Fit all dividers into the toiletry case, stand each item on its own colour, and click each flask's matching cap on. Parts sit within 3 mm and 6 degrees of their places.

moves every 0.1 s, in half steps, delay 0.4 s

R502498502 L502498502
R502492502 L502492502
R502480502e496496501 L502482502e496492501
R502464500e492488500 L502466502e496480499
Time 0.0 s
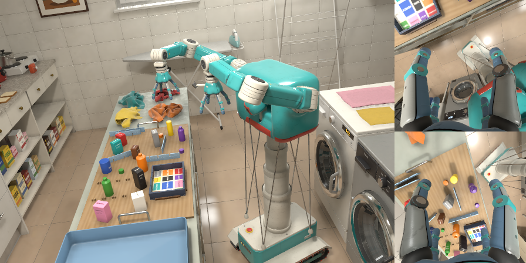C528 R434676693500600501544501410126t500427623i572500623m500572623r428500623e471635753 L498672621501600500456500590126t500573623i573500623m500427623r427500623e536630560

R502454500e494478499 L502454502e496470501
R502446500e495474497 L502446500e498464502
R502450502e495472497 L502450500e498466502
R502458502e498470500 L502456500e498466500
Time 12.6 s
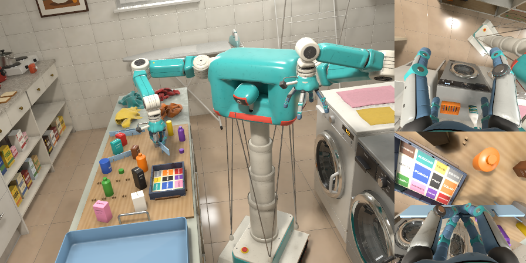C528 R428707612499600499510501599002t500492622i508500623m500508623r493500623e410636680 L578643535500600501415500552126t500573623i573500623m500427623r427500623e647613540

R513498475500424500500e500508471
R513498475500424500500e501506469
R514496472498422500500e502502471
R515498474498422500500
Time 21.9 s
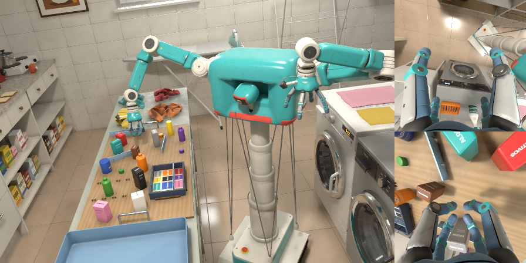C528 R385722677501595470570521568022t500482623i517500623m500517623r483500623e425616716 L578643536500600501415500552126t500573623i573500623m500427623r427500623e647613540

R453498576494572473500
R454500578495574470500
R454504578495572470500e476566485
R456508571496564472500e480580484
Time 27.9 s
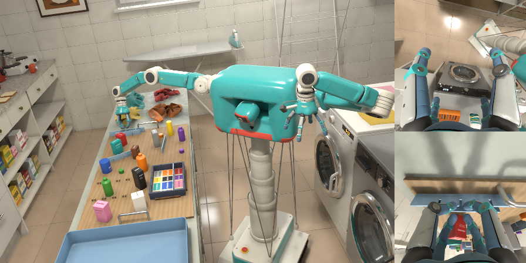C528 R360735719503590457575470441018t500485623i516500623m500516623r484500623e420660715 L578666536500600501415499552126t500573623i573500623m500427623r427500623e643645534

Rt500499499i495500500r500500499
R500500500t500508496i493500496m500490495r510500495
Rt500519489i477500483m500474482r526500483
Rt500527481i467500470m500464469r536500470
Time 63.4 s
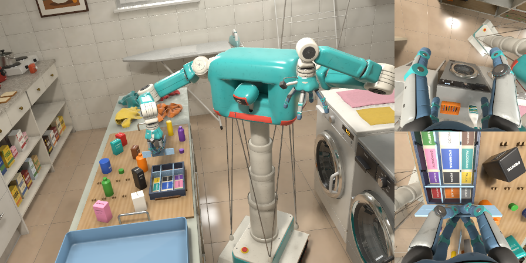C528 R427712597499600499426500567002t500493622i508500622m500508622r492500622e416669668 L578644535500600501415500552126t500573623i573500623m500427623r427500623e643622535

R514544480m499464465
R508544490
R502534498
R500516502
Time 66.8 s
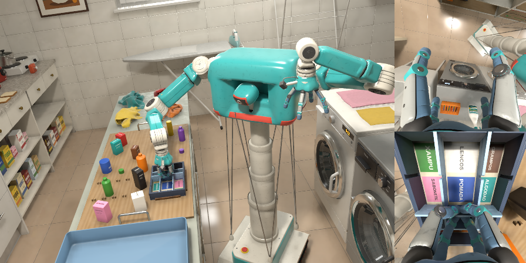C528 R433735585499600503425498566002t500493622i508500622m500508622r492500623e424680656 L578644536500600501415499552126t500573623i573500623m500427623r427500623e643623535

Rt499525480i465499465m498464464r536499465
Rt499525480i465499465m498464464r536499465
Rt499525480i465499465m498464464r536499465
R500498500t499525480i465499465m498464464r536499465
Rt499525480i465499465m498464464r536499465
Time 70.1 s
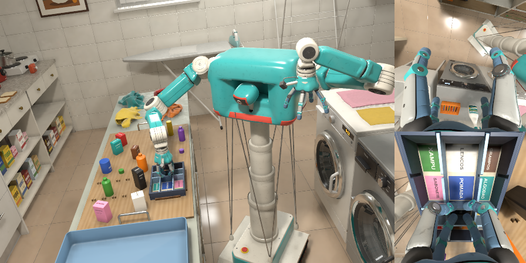C528 R433728585499600502425498566020t500483623i517500623m500516623r483500623e423677655 L578644536500600501415499552126t500573623i573500623m500427623r427500623e643623535

R500462500e487466495
R500480500
hold
hold
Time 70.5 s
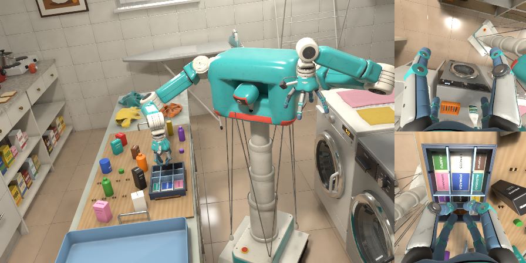C528 R433713585499600502425498566020t500483623i517500623m500516623r483500623e419669654 L578644536500600501415499552126t500573623i573500623m500427623r427500623e643623535

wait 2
B497500503
B490500510
B480500520
R506494507 L508494508 B470500529
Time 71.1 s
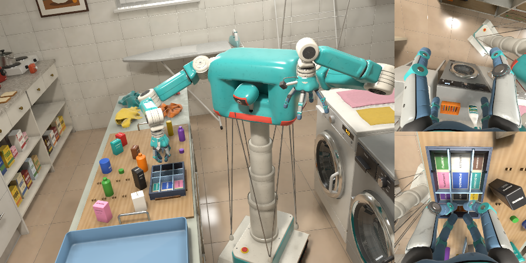C528 R433711585499600502425498566020t500483623i517500623m500516623r483500623e418667654 L578644536500600501415499552126t500573623i573500623m500427623r427500623e643623535

B461500539
R503496503500498500500 L503496505 B453500549
R502498500 B445501558
L503498503 B440501566
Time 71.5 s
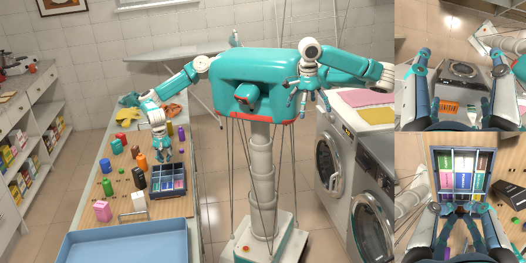C528 R438711586499600503423498564020t500483623i517500623m500516623r483500623e422667655 L585644542500600501413499549126t500573623i573500623m500427623r427500623e652623547

B437501575
B433501584
R502498500 B433501588
B434501590
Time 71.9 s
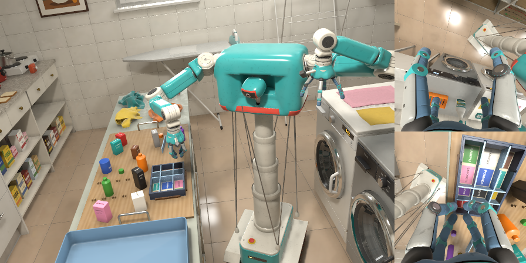C528 R455711594499600503416498554020t500483623i517500623m500516623r483500623e431667660 L606644566500600501408499539126t500573623i573500623m500427623r427500623e673623580

R500498498 L500498500 B435501588
B439502584
B445503579
B452504574
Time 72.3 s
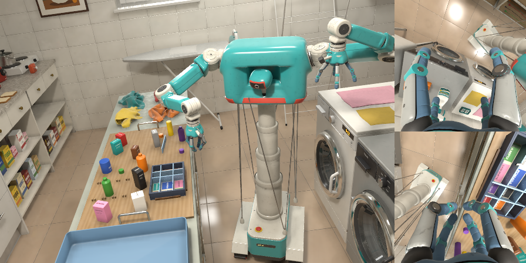C528 R477711604498600502408498539020t500483623i517500623m500516623r483500623e443667665 L631644603500600501403499523126t500573623i573500623m500427623r427500623e695623628

B460504566
R498500498 L497498497 B469505557
L497498497 B480505547
R498500498 B490506536
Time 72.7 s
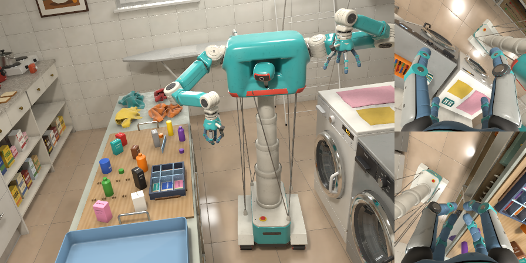C528 R496711615498600502403498524020t500483623i517500623m500516623r483500623e453667669 L648643638499600501400499508126t500573623i573500623m500427623r427500623e707623671

hold
hold
R495498503 L494496501
L497496505
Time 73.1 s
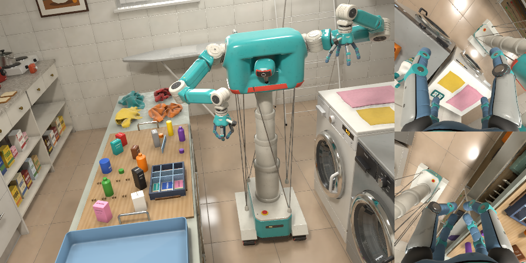C528 R507711619498600502401498514020t500483623i517500623m500516623r483500623e458667667 L656643657500600500400500498126t500573623i573500623m500427623r427500623e711623692

hold
hold
hold
hold
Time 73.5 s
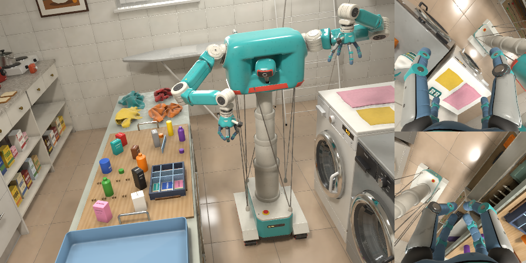C528 R509711617498600502401498512020t500483623i517500623m500516623r483500623e459667666 L658643658499600501400499495126t500573623i573500623m500427623r427500623e712623694

hold
R479496515500494502500t500499501i501500500m500501500 B500500500
R455498528501488506500
R432498544500480508500
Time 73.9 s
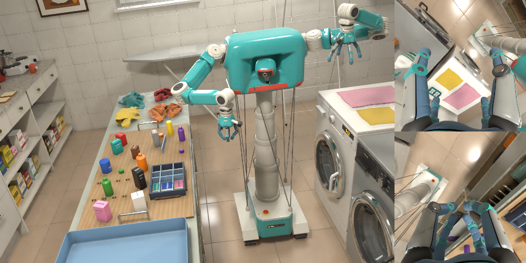C528 R510711617498600502401498512020t500483623i517500623m500516623r483500623e459667666 L658644658499600501400500495126t500573623i573500623m500427623r427500623e712623694

R418498553500476510500
R410498557503474512500
R408498557505474513500
R410498557505476513500
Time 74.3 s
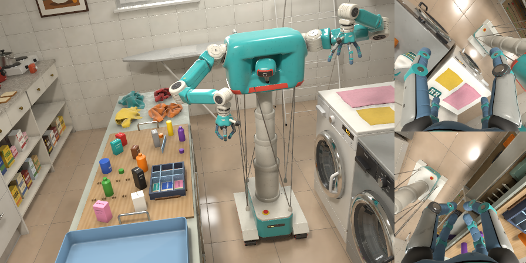C528 R503711621495600502400495506021t500482623i517500623m500517623r483500623e452665671 L658644658499600501400499495126t500573623i573500623m500427623r427500623e712623694

R410498557505476511500
R410498557505474511500
R410496557505474511500
R408498557507476513500
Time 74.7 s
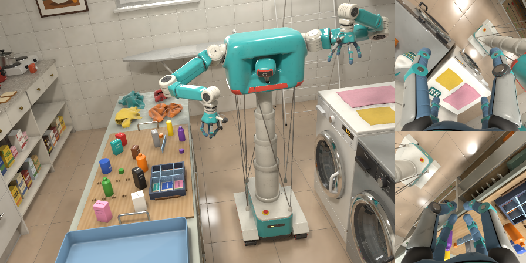C528 R483711633485599502402486486022t500482624i517500623m500517623r483500623e438658685 L658644658499600501400499495126t500573623i573500623m500427623r427500623e712623694

R408498555507476513500
R408498555507476513500
R410500557509476512500
R410506557509476512500
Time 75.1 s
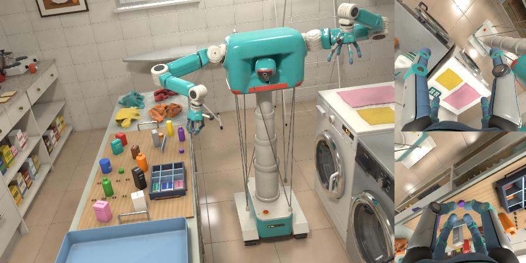C528 R463711646476597502408478467022t500482624i518500623m500517623r483500623e429645701 L658644658499600501400499495126t500573623i573500623m500427623r427500623e712623694

R414512554508476510500
R423520548508478508500
R432532544508482508500
R448546534506488509500
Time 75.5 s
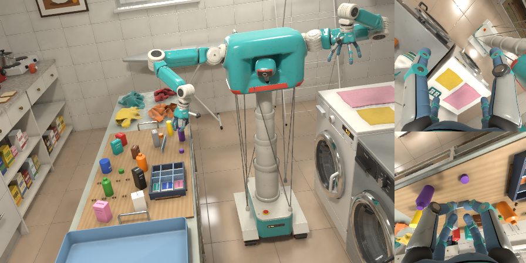C528 R443712658466594503419473449022t500482624i518500623m500517623r483500623e427628713 L658644658499600501400499495126t500573623i573500623m500427623r427500623e712623694

R462554523503492505500
R480552513502494502500
R493542506500498502500
R500522502
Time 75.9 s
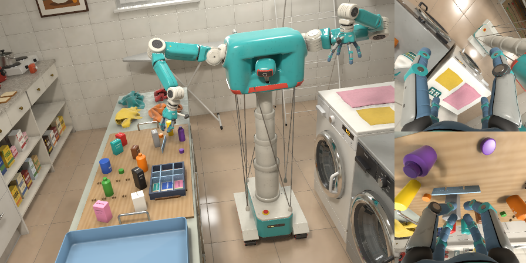C528 R427718668460591503429471435022t500482624i518500623m500517623r483500623e428622717 L658644658499600501400499495126t500573623i573500623m500427623r427500623e712623694

hold
hold
hold
hold
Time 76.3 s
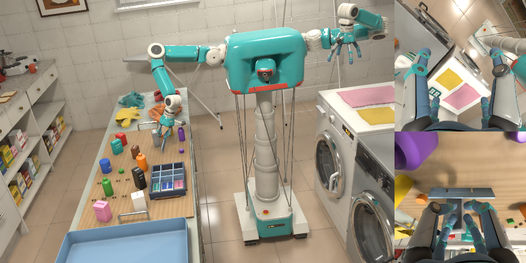C528 R423728670458591503432471433022t500482624i518500623m500517623r483500623e427629717 L658644658499600501400499495126t500573623i573500623m500427623r427500623e712623694

R500472500
R500448500498504498500
R498440500489524498500
R500446502479546498500
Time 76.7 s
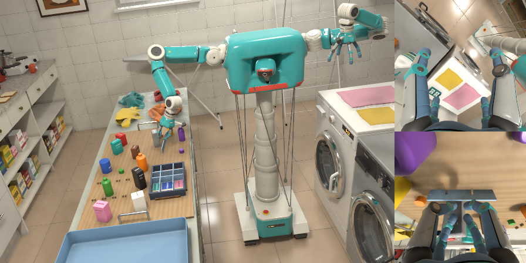C528 R423729670458591503432470433022t500482624i518500623m500517623r483500623e427629717 L658644658499600501400499495126t500573623i573500623m500427623r427500623e712623694

R498466502475558499500
R498486500473564498500
R498496500471568498500
R500498500471570498500
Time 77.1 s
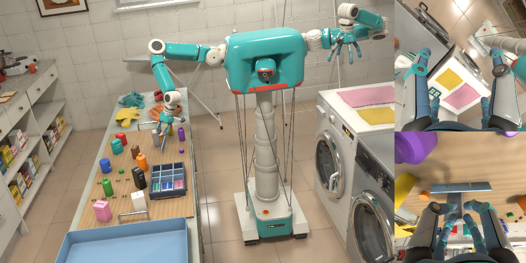C528 R423719670459591503424467444022t500482624i518500623m500517623r483500623e429618718 L658644658499600501400499495126t500573623i573500623m500427623r427500623e712623694

R500498502471568498500
R498498502471568498500
R498498502473570498500
R500498502473570498500
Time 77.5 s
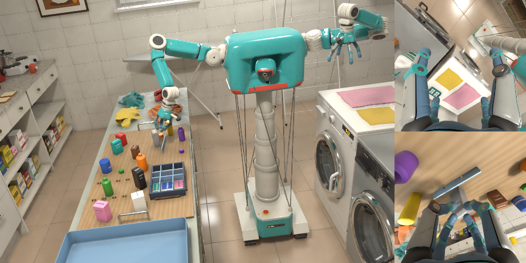C528 R423716670461592503408461494022t500482624i518500623m500517623r483500623e430616718 L658644658499600501400500495126t500573623i573500623m500427623r427500623e712623694

R500498502475568497500
R498498502475568497500
R498498500475570497500
R498498500475570499500
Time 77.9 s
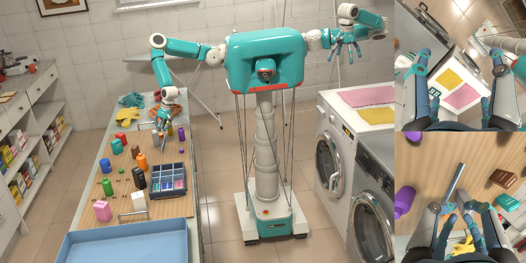C528 R423716670464593503419467548022t500482624i518500623m500517623r483500623e430614719 L658644658499600501400499495126t500573623i573500623m500427623r427500623e712623694

R500496500475570499500
R500496502477570497500
R500498502477572497500
R500498502477570499500
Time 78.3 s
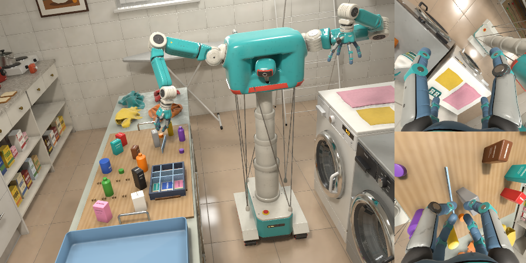C528 R423716671467594502455482587022t500482624i518500623m500517623r483500623e431614719 L658644658499600501400499495126t500573623i573500623m500427623r427500623e712623694

R500498500477570499500
R500498500479572497500
R498502502479570497500
R498510502481568498500
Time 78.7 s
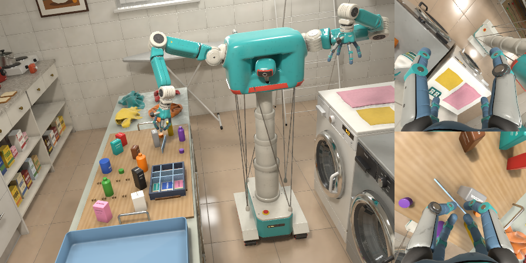C528 R423716671469595502506499600022t500482624i518500623m500517623r483500623e431613719 L658644658499600501400499495126t500573623i573500623m500427623r427500623e712623694

R498532502485552499500
R500554502491532498500
R500554502496514499500
R500542500498504500500
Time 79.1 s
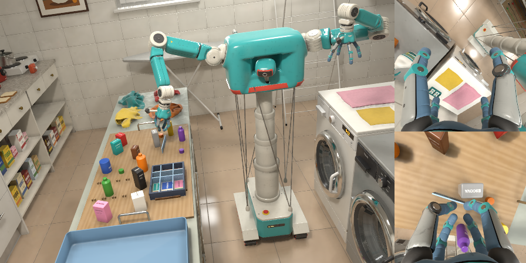C528 R423717671472596502556514582022t500482624i518500623m500517623r483500623e431613719 L658644658499600501400499495126t500573623i573500623m500427623r427500623e712623694

R500520502
R502504502
hold
R500498500
